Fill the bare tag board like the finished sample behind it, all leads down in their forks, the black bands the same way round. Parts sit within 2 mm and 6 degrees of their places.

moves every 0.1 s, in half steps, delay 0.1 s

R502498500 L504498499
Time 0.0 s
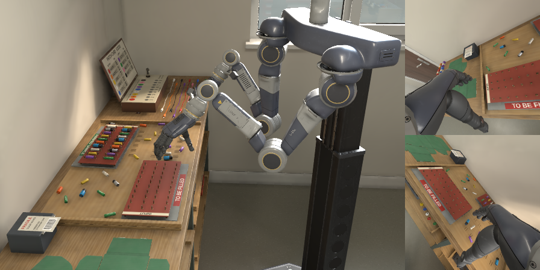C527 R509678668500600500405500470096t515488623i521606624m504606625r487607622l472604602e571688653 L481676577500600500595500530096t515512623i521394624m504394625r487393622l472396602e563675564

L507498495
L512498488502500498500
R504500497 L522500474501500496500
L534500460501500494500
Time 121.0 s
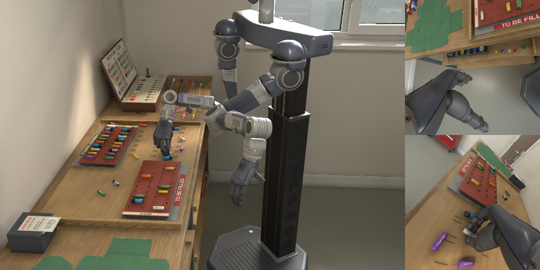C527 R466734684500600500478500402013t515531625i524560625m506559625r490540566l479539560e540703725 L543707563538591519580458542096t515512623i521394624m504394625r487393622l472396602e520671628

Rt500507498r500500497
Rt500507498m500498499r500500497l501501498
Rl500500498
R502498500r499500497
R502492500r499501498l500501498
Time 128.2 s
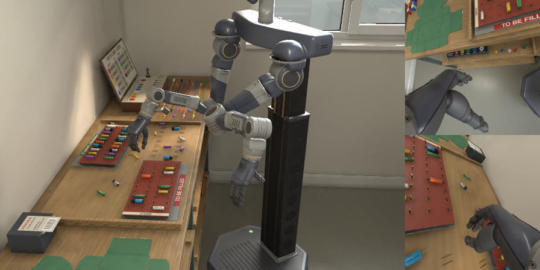C527 R437723672500600500426500432016t515531625i524562625m506562625r490540566l478539559e519701722 L543707563538591519580458542096t515512623i521394624m504394625r487393622l472396602e520671628

R487518518502514500500
R495508509
R500500502500502502500
hold
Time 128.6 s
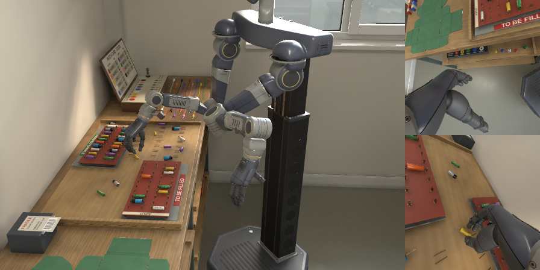C527 R433728677501600500419501442016t515531625i524562625m506562625r490540566l478539559e520702722 L543707563538591519580458542096t515512623i521394624m504394625r487393622l472396602e520671628

R502498500
R500500500t500498500i500502501m500502501
R499508496500502500500i500502501
R497518492500506500500i500502500
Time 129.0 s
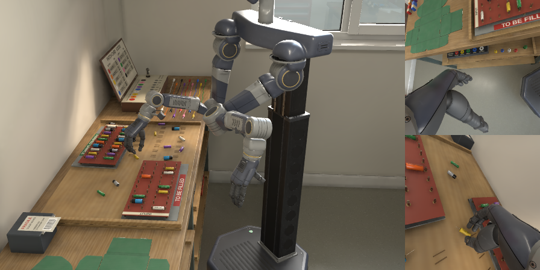C527 R433728677500600500418500442016t515531625i524562625m506562625r490540566l478539559e520702722 L543707563538591519580458542096t515512623i521394624m504394625r487393622l472396602e520671628

R499524494
R502524498500502500500
R502518500
R502512500
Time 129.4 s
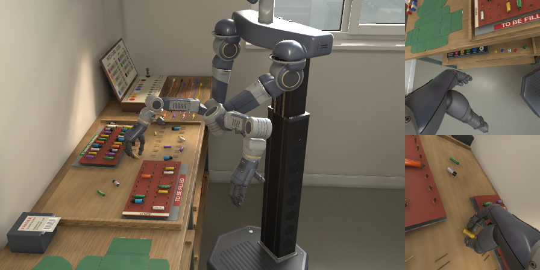C527 R432733676500600500417500445020t515529625i524564625m506564626r490540566l478539559e521702722 L543707563538591519580458542096t515512623i521394624m504394625r487393622l472396602e520671628

hold
R502502502
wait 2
Rt500506500i500495500m500494500
hold
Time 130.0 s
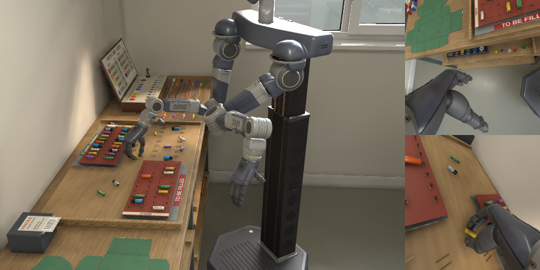C527 R432734676500600500417500445020t515529625i524564625m506564626r490540566l478539559e521702722 L543707563538591519580458542096t515512623i521394624m504394625r487393622l472396602e520671628

Ri500495500
Rt500505499i500499500m500498499
Rt501510497i499497499m500497498r500501498l501501499
Rr500500497l501500497
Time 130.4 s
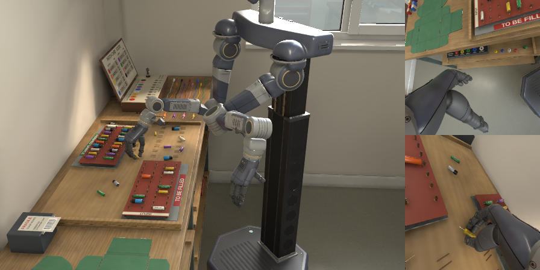C527 R432734676500600500417500445012t515531625i524559625m506558625r490540566l478539559e521702722 L543707563538591519580458542096t515512623i521394624m504394625r487393622l472396602e520671628

Rl501500497
Rr500500497l500500497
R500498500t500506499r500500497
R500492500m500498500l500501498
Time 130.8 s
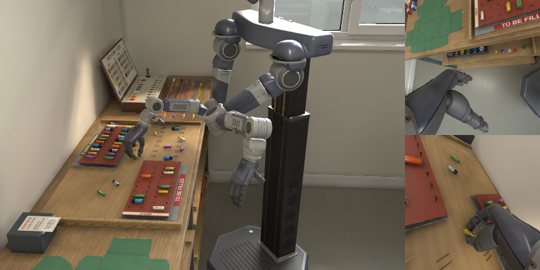C527 R432734676500600500417500445008t515535624i523558625m506557624r490540563l479539556e521702722 L543707563538591519580458542096t515512623i521394624m504394625r487393622l472396602e520671628

R502480502r500501498
R502466502
R504454497500498500500i500497499m500497498l500501499
R504444489500494500500
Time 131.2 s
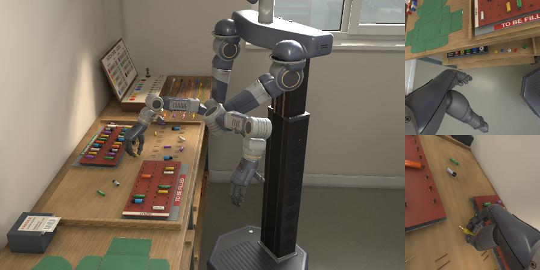C527 R432730676500600500417500445007t515536624i523559625m506557625r490541560l479540554e520702722 L543707563538591519580458542096t515512623i521394624m504394625r487393622l472396602e520671628

R508444472500484500500
R513450455500474500500
R518462436500468500500
R524474417500466500500
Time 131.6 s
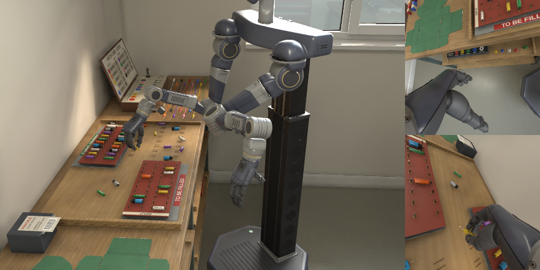C527 R434719670500600500424500436007t515536625i524558625m507557624r490541560l478541554e514700720 L543707563538591519580458542096t515512623i521394624m504394625r487393622l472396602e520671628

R526486407500464500500
R528494405500462500500
R528498407498462500500
R528498407498464498500
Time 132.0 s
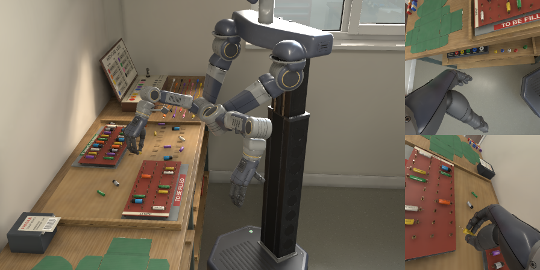C527 R439715650500600501444501417007t515535625i524558625m507557624r490541560l478541554e506697715 L543707563538591519580458542096t515512623i521394624m504394625r487393622l472396602e520671628

R528498405498464500500
R526498405498464500500
R523502415500464500500
R519508430498466500500
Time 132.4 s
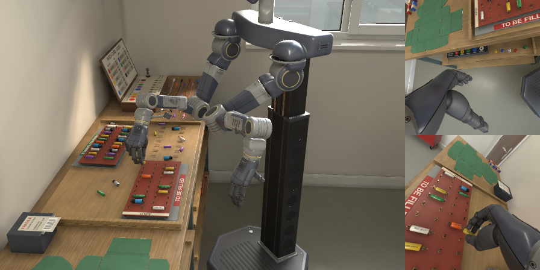C527 R444715632500600500466500406007t515536625i524558625m507557624r490541560l478541554e498692708 L543707563538591519580458542096t515512623i521394624m504394625r487393622l472396602e520671628

R517518451498472500500
R512528470498482500500
R506530485498490500500
R503522495
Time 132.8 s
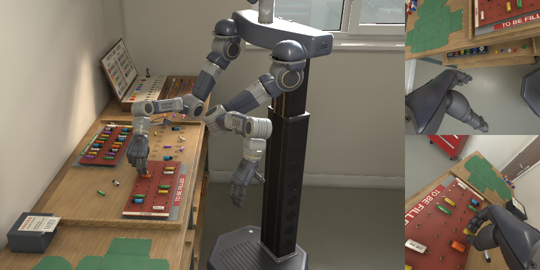C527 R448719617500600500490500401007t515536625i524558625m507557624r490541560l478541554e494687701 L543707563538591519580458542096t515512623i521394624m504394625r487393622l472396602e520671628

R502510502
hold
R500500502
hold
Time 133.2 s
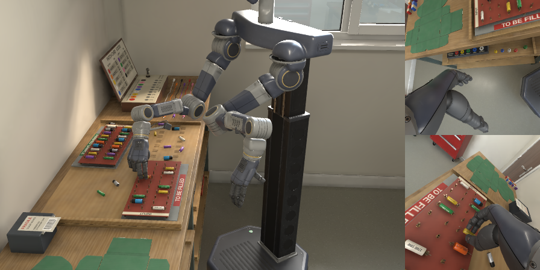C527 R448723616500600500491500400007t515535625i524558625m507557624r490541560l478541554e495688701 L543707563538591519580458542096t515512623i521394624m504394625r487393622l472396602e520671628

hold
hold
R502504502500498500500
R502510502500494500500
R502516502
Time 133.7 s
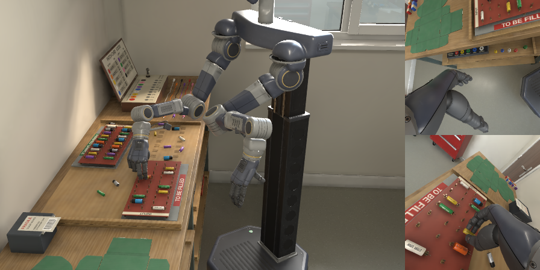C527 R448723616500600500492500400007t515535625i524558625m507557624r490541560l478541554e495688701 L543707563538591519580458542096t515512623i521394624m504394625r487393622l472396602e520671628

R500516502
R502516502
R502510502
R502506502
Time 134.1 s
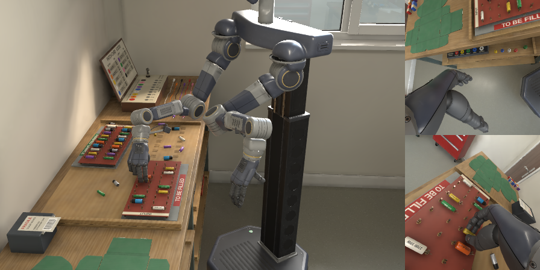C527 R448727616500600500494500400007t515536625i524558625m507557624r490541560l478541554e495688701 L543707563538591519580458542096t515512623i521394624m504394625r487393622l472396602e520671628

hold
hold
R500500502
hold
hold
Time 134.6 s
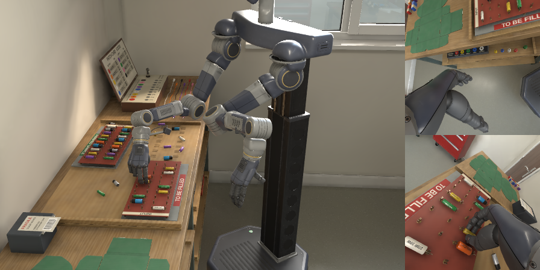C527 R448728616500600500494500400007t515535625i524558625m507557624r490541560l478541554e495688701 L543707563538591519580458542096t515512623i521394624m504394625r487393622l472396602e520671628

Rt501504499i500498500m500498500r500501499
Rt500501500i500499500m500499500r500500499
Rt500499500i500501500m500501500r500499500
Rt500498500i500502500m500502500r500499501
Rt500497500i500503500m500503500
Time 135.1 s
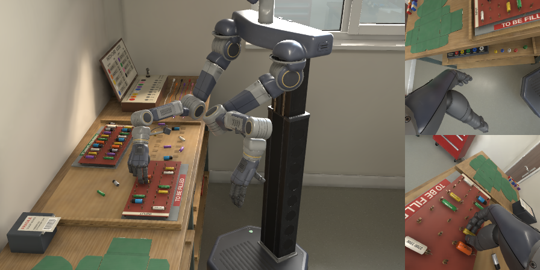C527 R448728616500600500494500400008t515535625i524558625m507557625r490541559l478541554e495688701 L543707563538591519580458542096t515512623i521394624m504394625r487393622l472396602e520671628

hold
R502498502t500498500i500501500
Rt500498500
Rr500500501l500500501
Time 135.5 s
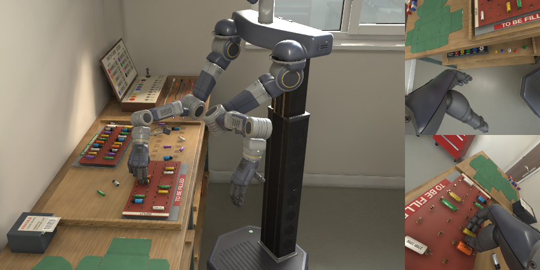C527 R448728616500600500494500400013t515532625i524561625m507560625r491541560l478541554e495688701 L543707563538591519580458542096t515512623i521394624m504394625r487393622l472396602e520671628

R502494502m500501500r500500503l500498503
R502488502i500501500r500500504
R500480502m500502500r500500504l500499504
R501472504t500501500l501499502
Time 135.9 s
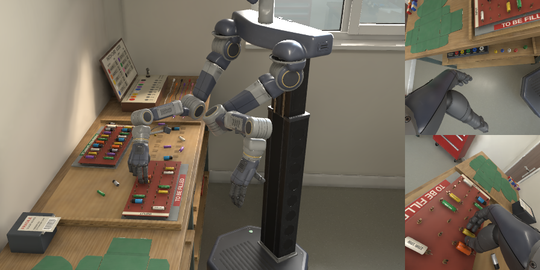C527 R448726616500600500494500400015t515531625i524561625m507561625r491541563l478539556e495688701 L543707563538591519580458542096t515512623i521394624m504394625r487393622l472396602e520671628

R500462510m500501501r499500502l501500502
R499458520500502500500l500500502
R498462541500504500500r500500501l500500501
R495470561500504500500
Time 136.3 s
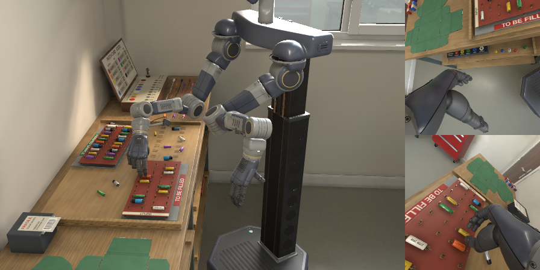C527 R448719619500600500493500400015t515532625i524562625m507562626r490541566l479539559e494688702 L543707563538591519580458542096t515512623i521394624m504394625r487393622l472396602e520671628

R493478582500506500500
R491486597502506500500
R490494603502506500500
R490498603500506498500
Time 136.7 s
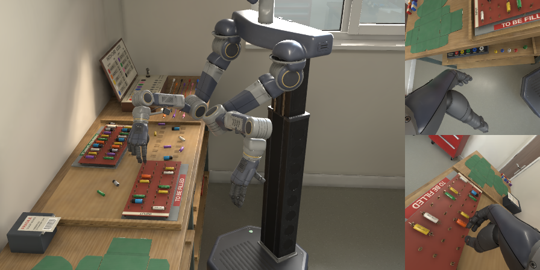C527 R446714638499600500488500401015t515532625i524562625m507562626r490541566l479539559e498692710 L543707563538591519580458542096t515512623i521394624m504394625r487393622l472396602e520671628

R492500603500506498500
R490500605502506500500
R490498605502506500500
R490498603500508500500
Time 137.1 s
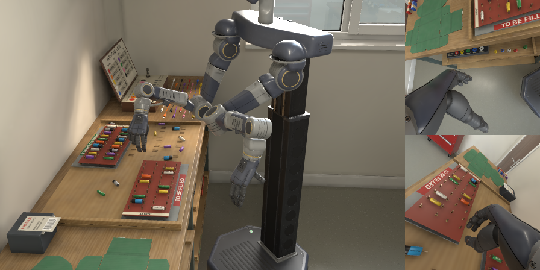C527 R443715660500600500483500401015t515532625i524562625m507562626r490541566l479539559e504697719 L543707563538591519580458542096t515512623i521394624m504394625r487393622l472396602e520671628

R491500601500508500500
R492500603502506500500
R490500603502506500500
R490500603500506498500
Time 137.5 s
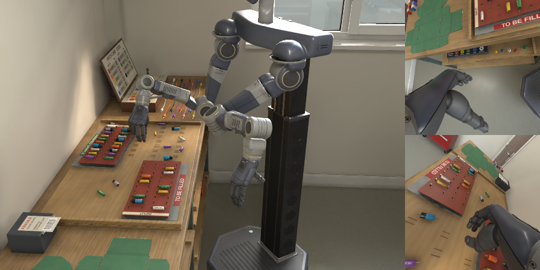C527 R441714680499600500479500402015t515532625i524562625m507562626r490541566l479539559e508699724 L543707563538591519580458542096t515512623i521394624m504394625r487393622l472396602e520671628

R490498603500506498500
R490498603502506500500e494496527
R491500601502506500500
R491500601500506500500
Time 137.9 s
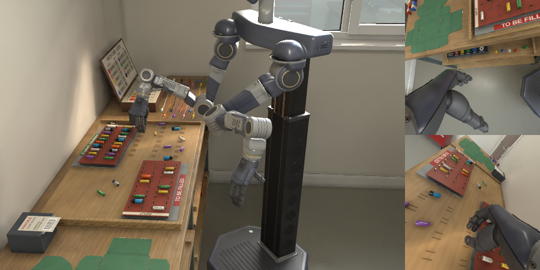C527 R438715705500600500473500404015t515532625i524562625m507562626r490541566l479539559e509698729 L543707563538591519580458542096t515512623i521394624m504394625r487393622l472396602e520671628

R492502603500508500500
R490508603502508500500
R489516601502506500500
R489524601500506500500
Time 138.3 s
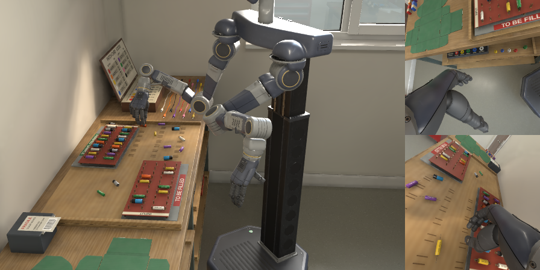C527 R435716728500600500468500405015t515532625i524562625m507562626r490541566l479539559e506697734 L543707563538591519580458542096t515512623i521394624m504394625r487393622l472396602e520671628

R492532603500506500500
R493536598502506502500
R493534584502508502500
R494528568
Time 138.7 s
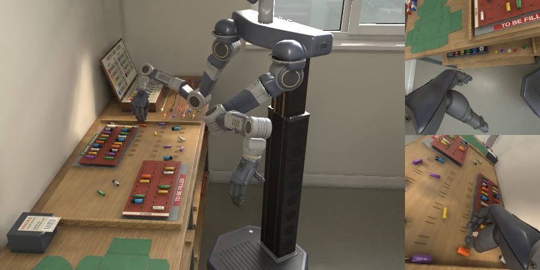C527 R433724750500600500464500407015t515532625i524562625m507562626r490541566l479539559e503694741 L543707563538591519580458542096t515512623i521394624m504394625r487393622l472396602e520671628

R497518545500504500500
R500510526
R502504510
hold
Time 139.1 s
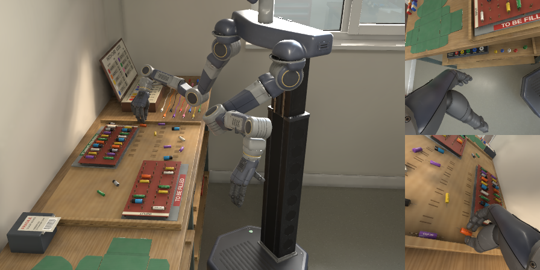C527 R432728759500600499461499408015t515532625i524562625m507562626r490541566l479539559e501692745 L543707563538591519580458542096t515512623i521394624m504394625r487393622l472396602e520671628

hold
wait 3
R504498497
hold
hold
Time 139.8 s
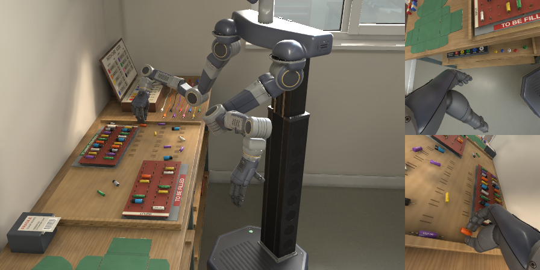C527 R432728759500600500461500408015t515532625i524562625m507562626r490541566l479539559e501692745 L543707563538591519580458542096t515512623i521394624m504394625r487393622l472396602e520671628

hold
R501508492500494500500t500498500i500502501m500502500
R498518486500486500500i500502501
R498522490i500502500
